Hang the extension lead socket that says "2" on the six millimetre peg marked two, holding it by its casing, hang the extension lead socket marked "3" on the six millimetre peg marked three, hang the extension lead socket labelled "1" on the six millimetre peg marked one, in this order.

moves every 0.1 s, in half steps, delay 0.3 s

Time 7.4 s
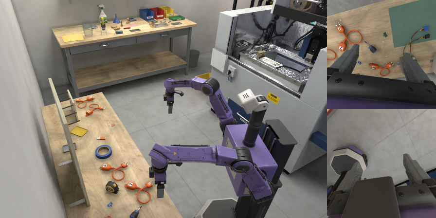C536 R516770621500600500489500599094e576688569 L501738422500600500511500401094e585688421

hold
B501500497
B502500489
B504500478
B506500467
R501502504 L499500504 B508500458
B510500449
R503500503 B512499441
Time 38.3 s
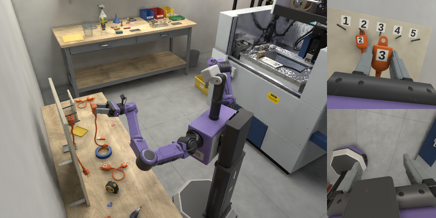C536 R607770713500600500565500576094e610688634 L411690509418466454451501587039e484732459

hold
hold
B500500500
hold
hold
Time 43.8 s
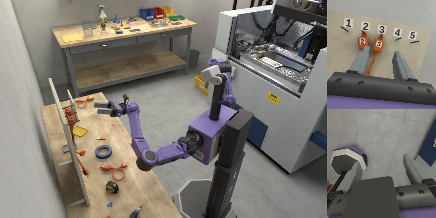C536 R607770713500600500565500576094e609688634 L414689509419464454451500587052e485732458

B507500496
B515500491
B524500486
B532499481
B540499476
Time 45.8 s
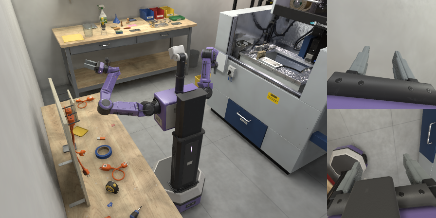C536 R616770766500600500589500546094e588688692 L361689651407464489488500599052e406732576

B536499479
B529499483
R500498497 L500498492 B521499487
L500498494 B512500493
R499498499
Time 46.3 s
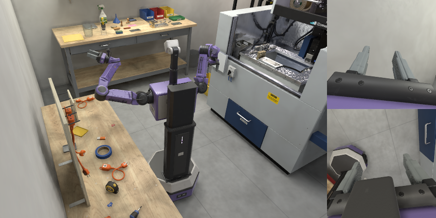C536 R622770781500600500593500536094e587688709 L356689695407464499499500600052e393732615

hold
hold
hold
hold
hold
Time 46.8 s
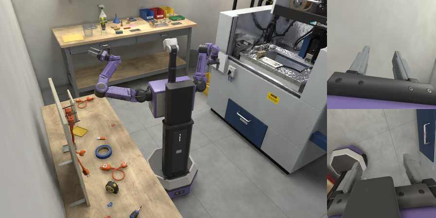C536 R623770784500600500594500534094e586688714 L355689703407464501501500600052e390732624

hold
hold
hold
hold
hold
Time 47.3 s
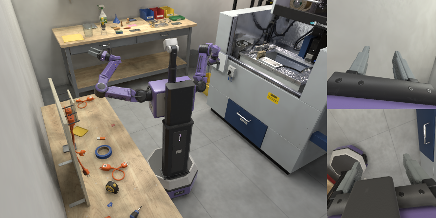C536 R624770783500600500594500533094e586688713 L355689704407464501502500600052e390732624

L497504500501500499500
L490512504506502494500
L479522507511506489500
L469536512518508481500
L459550513527508476500
L451564516534508469500
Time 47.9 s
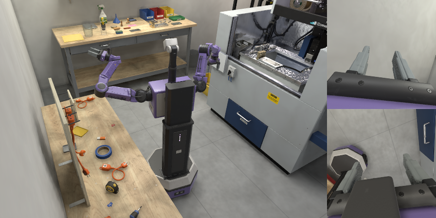C536 R624770783500600500594500533094e586688713 L354690704406466502502498600052e390732624

L445578516542508463500e501490507
L441592515550506457500e501490507
L438602509557500453500e502490510
L438614506566494450500e502490513
L442624502573484445500e502490513
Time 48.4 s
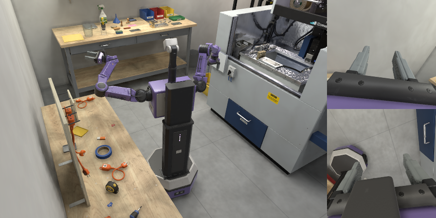C536 R624770783500600500594500533094e586688713 L345703708401486502506474596052e390732626

L450632496581474443500e502490516
L459636491587464442500e502490516
L467636485590452442500
L477634480593440445500
L488628477593428448500
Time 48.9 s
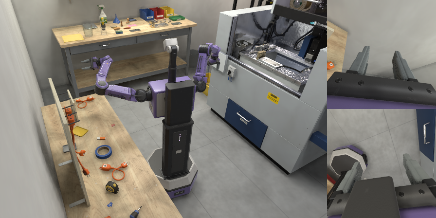C536 R624770783500600500594500533094e586688713 L332728708403525495479431569052e390729628

L500622477590418451500e500492520
L508612477587408454500e502488518
L515600481582398457500e503488520
L521588484576392460500
L524576490569388464500
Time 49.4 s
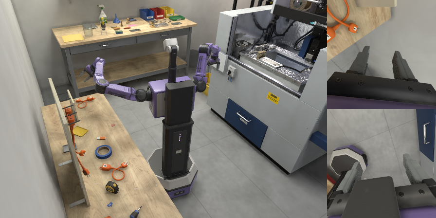C536 R624770783500600500594500533094e586688713 L328757704427566485434425493052e391728632

L527564495563386467500
L528550500555388470500
L527540504548390471500
L526528508541396473500
L521520512534402474500e502500516
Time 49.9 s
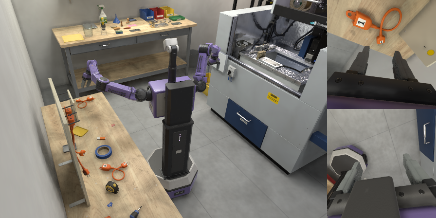C536 R624770783500600500594500533094e586687713 L333775702464592483460469414052e391726636

L517514514527412476500e502502516
L514508514522422477500e500502514
L511504514518432481500e500502508
L510502513515442484500
L507500510511456489500
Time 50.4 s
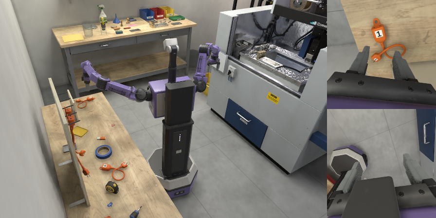C536 R624770783500600500594500533094e586688713 L338780704492599493528496404052e391726639

L504500507508468491500
hold
L500498503503492497500
hold
hold
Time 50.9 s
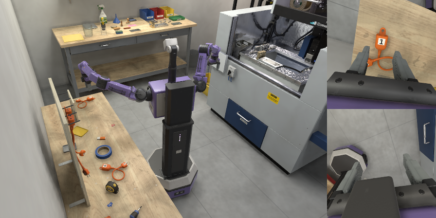C536 R624770783500600500594500533094e586688713 L339780706503600502561500421052e391726640

hold
L500524497499500501510
L499550496
L496574496497502500500
L496586496
L497584497
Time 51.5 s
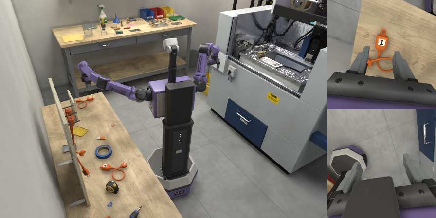C536 R624770783500600500594500533094e586688713 L339781706504600503562500422052e391726640

L499578499
L499566499
L500558500
L500546500e497520497
L501534501
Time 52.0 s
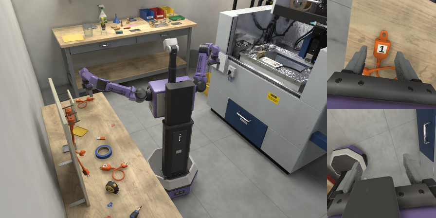C536 R624770783500600500594500533094e586688713 L339798706504600501562499421062e390730641

L500520500
hold
hold
hold
L501500499500500500460
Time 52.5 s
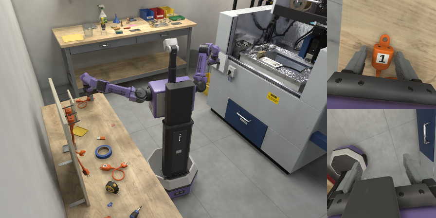C536 R624770783500600500594500533094e586688713 L339807706504600502562499421062e389734642

L501500499500500500460
L500500500500500500460
L500500500500500500490
L500494500500500500490
L500474500500500500490
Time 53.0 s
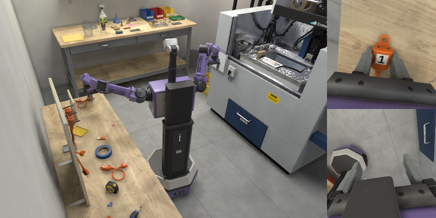C536 R624770783500600500594500533094e586688713 L339808706504600502562499421039e389734642

L500448500501502501500
L500420500500510506500
L500404500502520510500
L499410501502530513500
L499428501502538516500
L499446504500542517500e501498473
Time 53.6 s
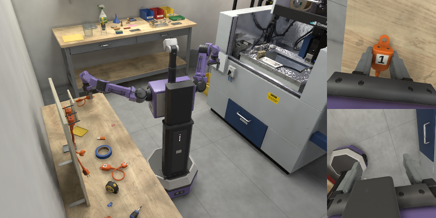C536 R624770783500600500594500533094e586688713 L339801706503600502560500420039e390732640

L499454504499544518500
L499458504499544518500
L499458504497544520500
L499456504497542520500
L500456506496542521500
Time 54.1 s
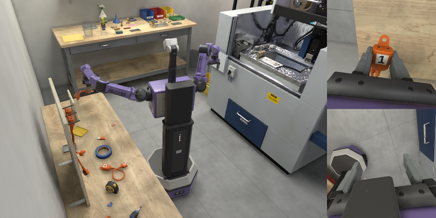C536 R624770783500600500594500533094e586688713 L338785706492600504536507407039e390729635

L501458504495542520500
L501458504493542521500
L501458504493542521500
L501458507492542520500
L501458507490542521500
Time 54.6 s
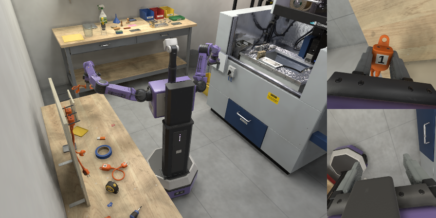C536 R624770783500600500594500533094e586688713 L338776707479598506504507400039e390729631

L501456507490542521500
L504456507489540523500
L504456507488540521500e500504494
L504458507485540521500e499510496
L504458507485538521500e497512497
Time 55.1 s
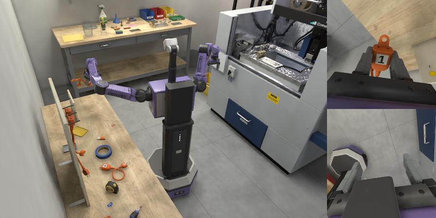C536 R624770783500600500594500533094e586688713 L338768708467594509472499404039e391729628

L504458507485538521500
L503456508483538523500
L504456507483538523500
L504456507482538524500
L504456507480536523500e499504501
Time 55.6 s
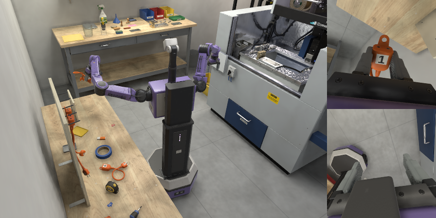C536 R624770783500600500594500533094e586688713 L339759710455589511446483417039e390730627

L504456507480536523500
L504458507478534523500
L506458508478534523500
L506456508476534524500
L506458508478532523500
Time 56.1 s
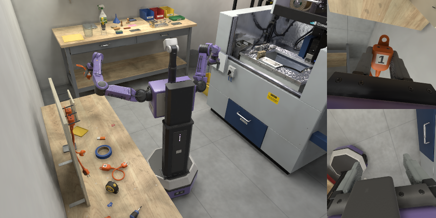C536 R624770783500600500594500533094e586687713 L340749712444582513430462439039e390730627

L503470506485522516500
hold
L500494500
hold
L500498500501500501500
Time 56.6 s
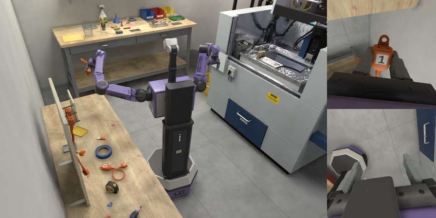C536 R624770783500600500594500533094e586687714 L341741713435575515426443464039e391728627

hold
hold
hold
L501486501492510509500
L504470504482522516500
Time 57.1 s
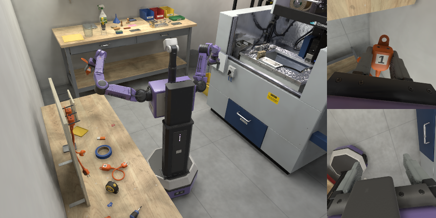C536 R624770783500600500594500533094e586687714 L341740713434574515427442465039e391728627

L507458507475528523500
L507456507473530524500
L506456508473528524500
L504456507471528524500
L506456508471528524500
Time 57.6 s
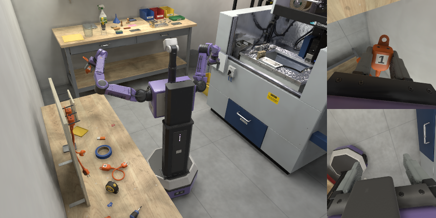C536 R624770783500600500594500533094e586687714 L341736714430570515428434478039e391727628

L507454507471526524500
L507454507471526524500
L507454507469524526500e501496507
L506456508466524526500e500500511
L506456508466522526500e499502513
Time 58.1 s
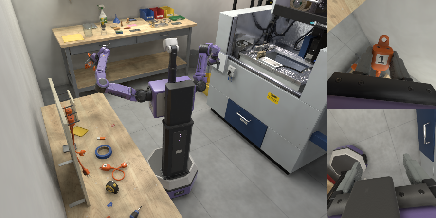C536 R624770783500600500594500533094e586687714 L343727716422560517440420508039e392724628

L504456507466522526500
L507456507466520526500
L507456507466520526500
L507456507465518524500
L507456507465518524500
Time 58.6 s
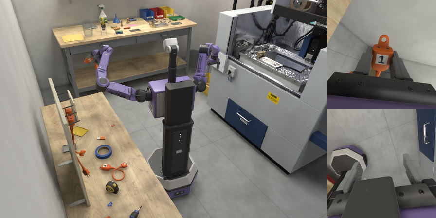C536 R624770783500600500594500533094e586688713 L344718717415549518460417538039e392723630

L507454507465516524500
L507454507464516526500
L507454507464514526500
L507456507464514526500
L507456507464512526500
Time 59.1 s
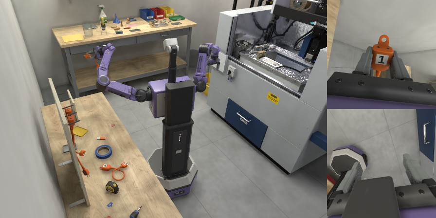C536 R624770783500600500594500533094e586688713 L345708719409538518481425563039e393721632

L509456508464512526500
L509454508462510527500
L507454507461508526500
L507454507461508526500
L507456507461506526500e506490508
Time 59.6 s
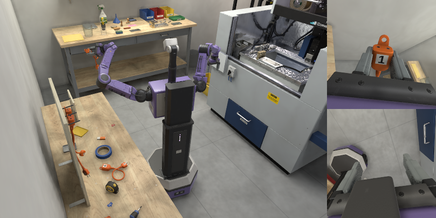C536 R624770783500600500594500533094e586688713 L347699721405525519502444583039e395717633

L510456507461506526500e504492507
L510456507461504526500
L510456507461504526500
L507460507465502524500
L506464506472502520500e501496507
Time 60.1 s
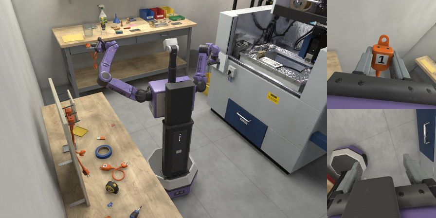C536 R624770783500600500594500533094e586688713 L348689722403512519515472595039e396714634

L506476503482500513500e500500506
hold
hold
L500498500
hold
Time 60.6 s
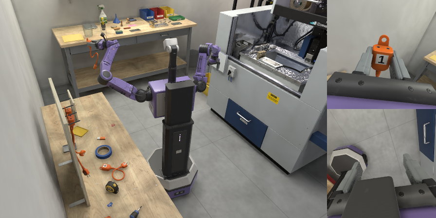C536 R624770783500600500594500533094e586687713 L350681724402501519519499598039e397712636

hold
B499500501
B495500503
B489500508
B481500513
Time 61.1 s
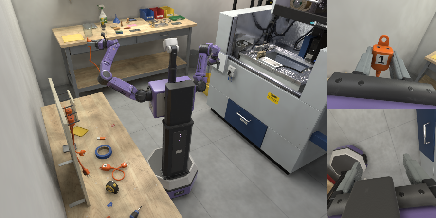C536 R624770783500600500594500533094e586688713 L350681724402501518518500598039e397712636

B473500519
B466499524
R500498497 L501496493 B460499529
B454499531
L501498496 B448498534
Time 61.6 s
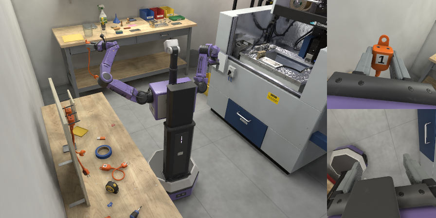C536 R622770780500600500593500536094e587688708 L350681712401501515515500599039e400712625

B443498538
R500498497 B439498540
B435497542
B432497545
L503498497 B430497545
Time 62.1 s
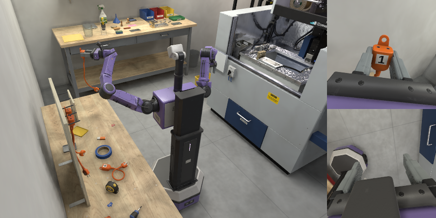C536 R613770767500600500588500548094e587688692 L352681665400501503503500600039e413712585

B429497546
B428497548
B427497547
B428497547
B430497546
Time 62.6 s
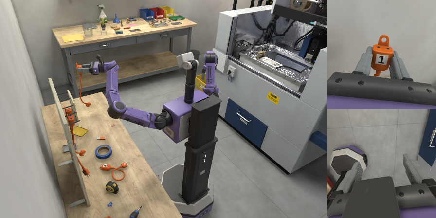C536 R605770746500600500579500562094e592688668 L365681601401501486486500599039e438713533

B433497544
B436497542
B440497539
B444498535
B449498531
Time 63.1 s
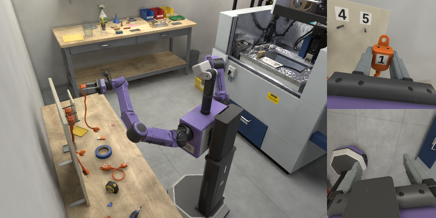C536 R601770723500600500567500575094e602688644 L390681539405501469469500595039e474713485

B455498529
B461498526
B468499520
R500502503 L496500504 B475499514
R501502504 B482499510
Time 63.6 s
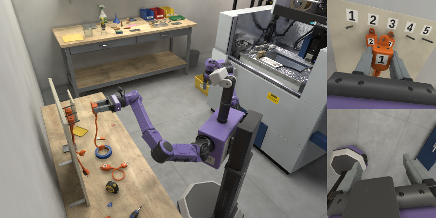C536 R600770706500600500556500583094e612688628 L417681494410501456456500590039e507713453

L496500507 B489499507
hold
L497502503
hold
hold
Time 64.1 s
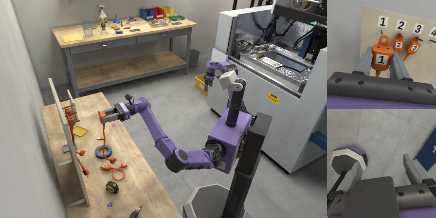C536 R602770699500600500551500586094e617688621 L429681478413501451451500587039e521712441

hold
hold
hold
hold
hold
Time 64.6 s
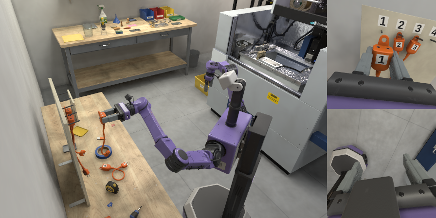C536 R601770699500600500551500586094e617688621 L429681478413501451451500587039e521712441

hold
B500500500
hold
hold
hold
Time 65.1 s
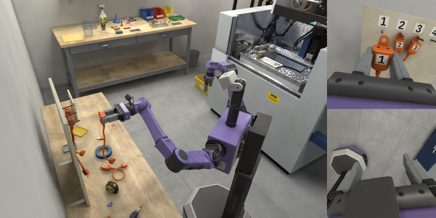C536 R601770699500600500551500586094e617688621 L429681478413501451451500587039e521712441

hold
L480502486
L457504472
L437506461499500499500
L430508460
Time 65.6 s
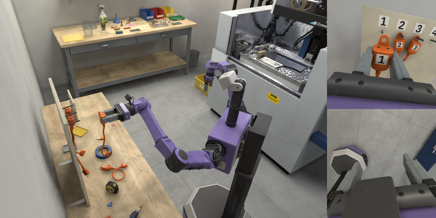C536 R601770699500600500551500586094e617688621 L429681478413501451451500587039e521712441

L436506463
L444506468
L453504474
L457504475
L459504476
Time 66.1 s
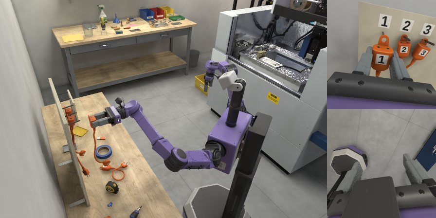C536 R601770699500600500551500586094e617688621 L417682471413501451451501587039e520713442

L460504478
L460504478e487506513
L462504479
L466504481
L473506485
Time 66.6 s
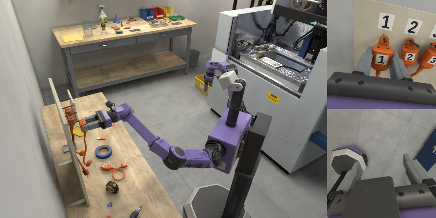C536 R601770699500600500551500586094e617688621 L407683465413501451451501587039e518712445

L484504490
hold
hold
hold
hold
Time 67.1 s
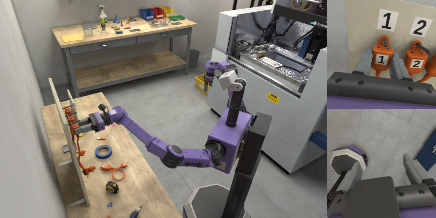C536 R601770699500600500551500586094e617688621 L400685461413501451451501587039e516713448

hold
L500500500500500500513
hold
hold
hold
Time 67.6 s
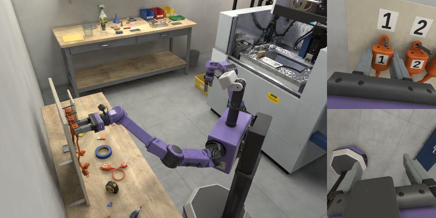C536 R601770699500600500551500586094e617688621 L400685461413501451451501587039e516713448

L504500501
L520498511
L543498522
L571496539
L592494551
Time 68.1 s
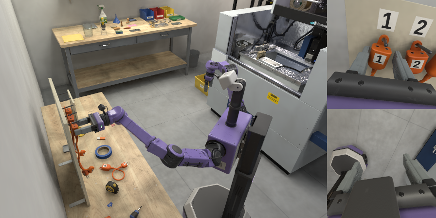C536 R601770699500600500551500586094e617688621 L400685461413501451451501587052e516713448

L605488561e519504472
L610486562
L610484562
L607482560e508496494
L595484554e500498500
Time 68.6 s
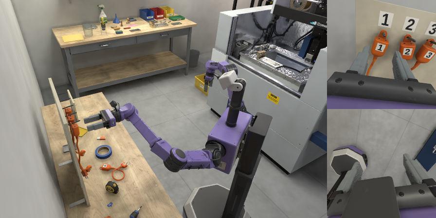C536 R601770699500600500551500586094e617688621 L415684469412501452452501588052e520713442

L575488543e499498504
L546492525
hold
L506498503
L501500501500500500500
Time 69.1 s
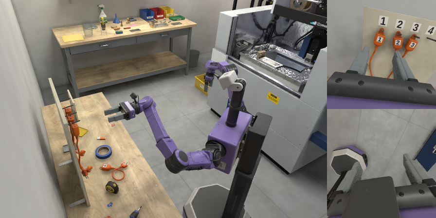C536 R601770699500600500551500586094e617688621 L436680482412501452452501588052e521713440

hold
hold
hold
hold
hold
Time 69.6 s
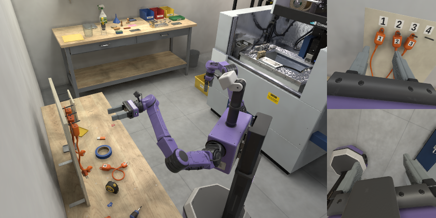C536 R601770699500600500551500586094e617688621 L439680483413501451451501587052e521713441

hold
hold
hold
hold
hold
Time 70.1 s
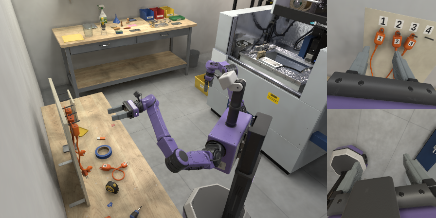C536 R601770699500600500551500586094e617688621 L439680483413501451451501587052e521713441

done
